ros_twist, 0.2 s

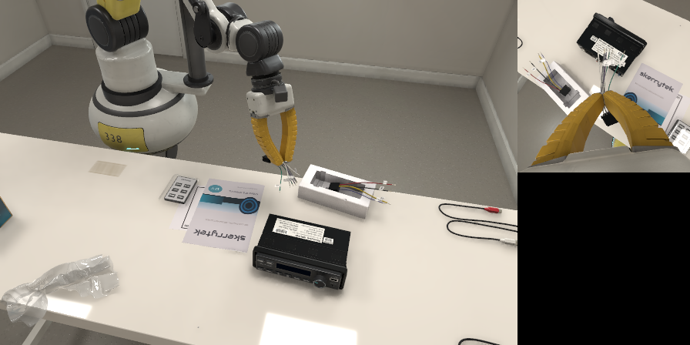R 309 502 128, 29 26 -92, 67 -75 0, 0. Camera 953 597 694, -72 -17 -68, -22 98 0

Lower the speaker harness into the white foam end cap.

twist: {linear: {x: -0.094, y: 0.238, z: -0.013}, angular: {x: 0.47, y: -0.44, z: 0.95}}
gripper: {position: 0.000}
